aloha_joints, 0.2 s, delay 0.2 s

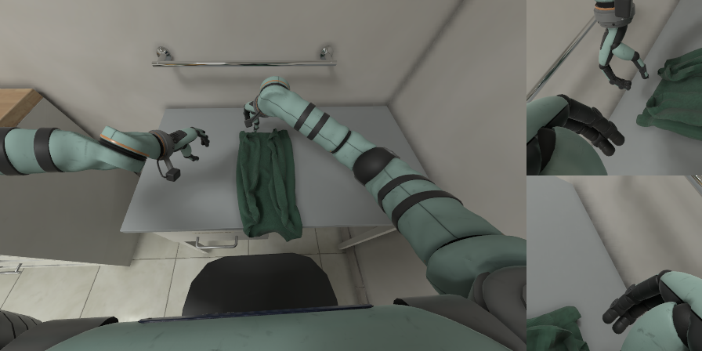R joints 65 21 -44 78 59 -80 51, 611 8 286, 5 3 -100, 88 46 6, 30, tips 13 18 104, 18 61 105, 4 61 105. L joints 84 79 -91 133 39 -47 90, 466 159 330, 21 -12 -97, -84 49 -25, 36, tips 13 -15 104, 18 -64 105, 4 -64 105. Torso joints 233. Base. Head -3 52. Camera 138 -3 732, 51 -3 -86, -5 -100 1
[1.471, 1.385, -1.593, 2.324, 0.676, -0.819, 1.565, 0.45, 0.013, -0.015, 0.104, 0.018, -0.064, 0.105, 0.004, -0.064, 0.105, 1.135, 0.368, -0.762, 1.365, 1.028, -1.397, 0.892, 0.38, 0.013, 0.018, 0.104, 0.018, 0.061, 0.105, 0.004, 0.061, 0.105, 0.233, 0.000, 0.000, 0.000, -0.052, 0.900]

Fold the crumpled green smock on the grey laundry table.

[1.427, 1.334, -1.581, 2.372, 0.562, -0.928, 1.711, 0.44, 0.013, -0.015, 0.104, 0.018, -0.064, 0.105, 0.004, -0.063, 0.105, 0.989, 0.507, -0.733, 1.692, 0.973, -1.438, 0.992, 0.38, 0.013, 0.018, 0.104, 0.018, 0.061, 0.105, 0.004, 0.061, 0.105, 0.233, 0.000, 0.000, 0.000, -0.052, 0.900]
